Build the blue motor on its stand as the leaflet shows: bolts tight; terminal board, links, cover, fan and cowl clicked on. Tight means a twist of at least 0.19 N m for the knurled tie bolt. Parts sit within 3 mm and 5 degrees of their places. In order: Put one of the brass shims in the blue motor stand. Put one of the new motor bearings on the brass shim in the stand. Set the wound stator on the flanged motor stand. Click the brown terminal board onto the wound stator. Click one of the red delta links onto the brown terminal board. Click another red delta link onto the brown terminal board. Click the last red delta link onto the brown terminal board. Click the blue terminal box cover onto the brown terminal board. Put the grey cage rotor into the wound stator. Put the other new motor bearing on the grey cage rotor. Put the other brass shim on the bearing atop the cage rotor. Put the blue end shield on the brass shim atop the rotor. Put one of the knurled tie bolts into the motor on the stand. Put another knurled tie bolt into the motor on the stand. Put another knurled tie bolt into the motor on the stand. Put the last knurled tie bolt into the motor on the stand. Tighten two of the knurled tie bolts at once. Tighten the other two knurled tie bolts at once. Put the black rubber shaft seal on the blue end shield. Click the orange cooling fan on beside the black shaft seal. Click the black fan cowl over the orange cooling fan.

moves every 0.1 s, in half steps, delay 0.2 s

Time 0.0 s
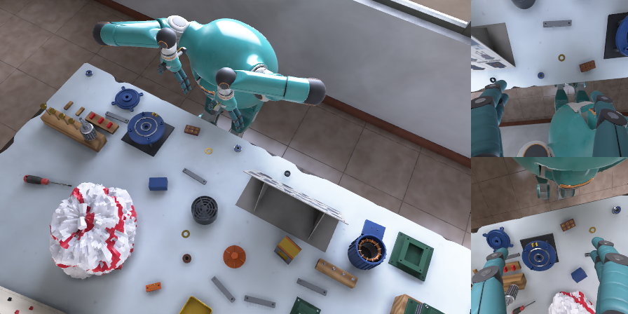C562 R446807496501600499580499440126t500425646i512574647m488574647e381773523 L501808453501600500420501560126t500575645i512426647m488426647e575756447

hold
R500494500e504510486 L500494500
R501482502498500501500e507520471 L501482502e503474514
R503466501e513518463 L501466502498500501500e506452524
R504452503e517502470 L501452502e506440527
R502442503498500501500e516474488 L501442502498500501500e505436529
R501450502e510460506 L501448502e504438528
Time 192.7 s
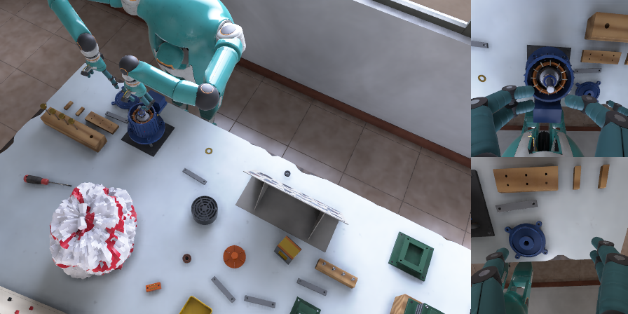C562 R359843521500600500411500546126t500426645i512573647m488573647e320765582 L413817473497600499411498546043t500531630i512470631m488471631e484766446

L606544470
L598562472501500497500
L594566474
L593570474
L593572474
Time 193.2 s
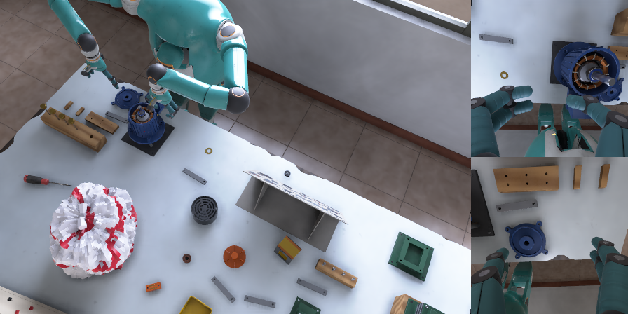C562 R359843521500600500411500546126t500426645i512573647m488573647e320765582 L440823465497600500411498546046t500532630i512469631m488469630e513768444

L592572473e595512532
L592572473499500498500
L590574474
L586578475
L572586478
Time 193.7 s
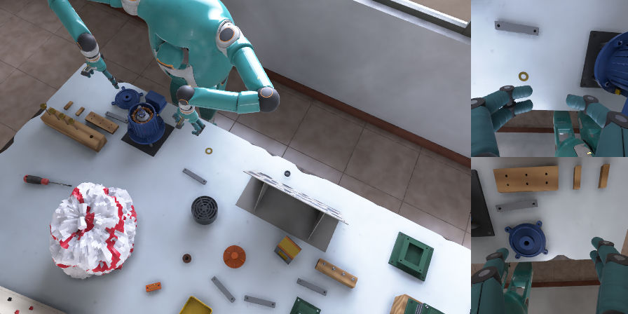C562 R359843521500600500411500546126t500426645i512573647m488573647e320765582 L465843458498600500411499546046t500532630i512469631m488469630e540773451

L557594484499500498500
L533590490
L513578495
L504556500
L501534502500500500500
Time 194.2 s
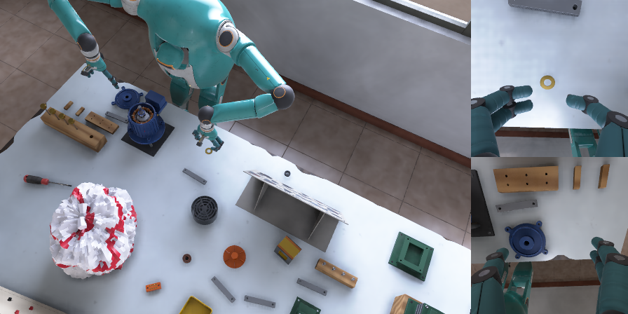C562 R359843521500600500411500546126t500426645i512573647m488573647e320765582 L483866453499600500411499546046t500532630i512469631m488469630e552780458

L500514500
L500504500
Le496494497
hold
hold
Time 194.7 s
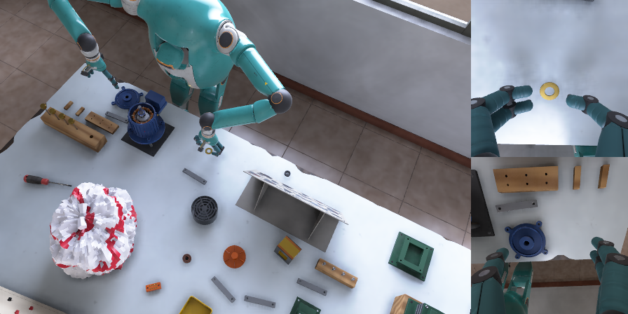C562 R359843521500600500411500546126t500426645i512573647m488573647e320765582 L483875452500600500411500546046t500532630i512469631m488469630e551785457

L500500500
L500504500
L503508501
L503512501
L503512501
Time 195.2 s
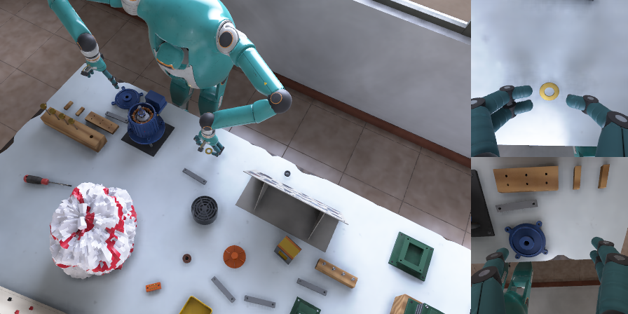C562 R359843521500600500411500546126t500426645i512573647m488573647e320765582 L483876453499600500411500546046t500532630i512469631m488469630e551784457

L501512502
L501510502499498498500
L500510500
L502508499500500500500
L502506499
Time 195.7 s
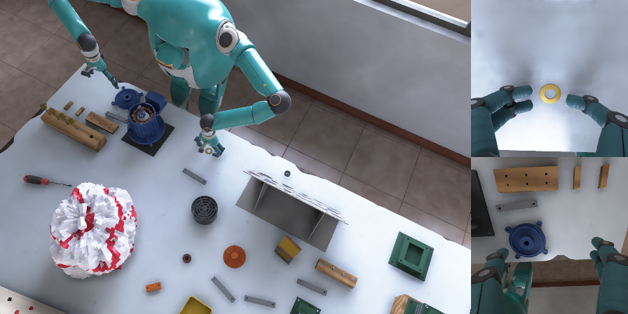C562 R359843521500600500411500546126t500426645i512573647m488573647e320765582 L484879453500600500411500546046t500532630i512469631m488469630e550786457

L500504500
L498504501
L500504500
L500504500
L500504500
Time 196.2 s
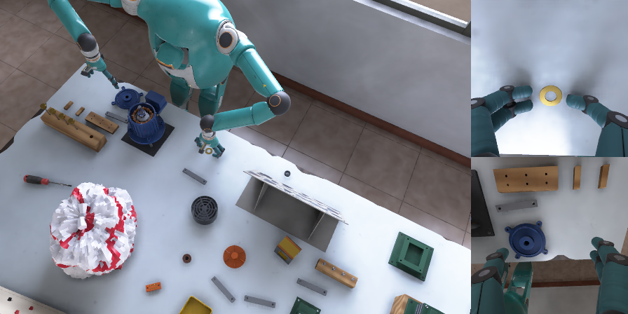C562 R359843521500600500411500546126t500426645i512573647m488573647e320765582 L484880453500600500411500546046t500532630i512469631m488469630e550787457

L500500500
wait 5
Li500502500m500502500
Lt500497500i500505500m500505500
hold
Lt500493500i500505500m500505500
Li500505500m500505500
Li500505500m500505500
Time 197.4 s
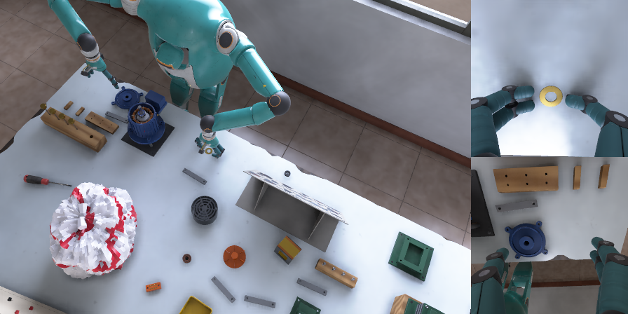C562 R359843521500600500411500546126t500426645i512573647m488573647e320765582 L484881453500600500411500546040t500530630i512472630m488473630e550787457

Lt500498500i500505500m500505500
Lt500498500i500505501m500505501
Lt500497500i500505501m500505501
Lt500497500i500505500m500505500
Lt500501500i500505500m500501500
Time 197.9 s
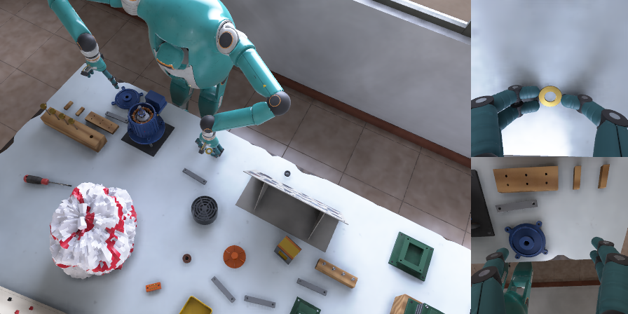C562 R359843521500600500411500546126t500426645i512573647m488573647e320765582 L484881453500600500411500546028t500524630i512479630m488479630e550787457

Lt500499499i500502499m500502499
Lt500496497i500502498m500503498
L500502500
Lt500495498i500502499m500503499
L500502500
